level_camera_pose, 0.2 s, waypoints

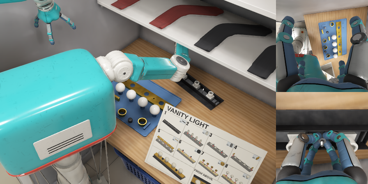R 250 1128 1213, 0 100 1, 10 -1 99, 9, tips 0 -10 123, 11 0 123, 0 12 123, -12 0 123. L -312 646 942, 0 93 37, 4 -37 93, 126, tips 0 73 123, 73 0 123, 0 -73 123, -73 0 123. Base. Camera 1157, 1 73 68, 100 -2 0
R563782553500600501510499599009t500500500i500500500m500500500r500500500 L422662486500593537504463593126t500500500i500500500m500500500r500500500 B500500500

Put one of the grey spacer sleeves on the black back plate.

R563782553500600500509500600019t500496500i505500500m500504500r496500500
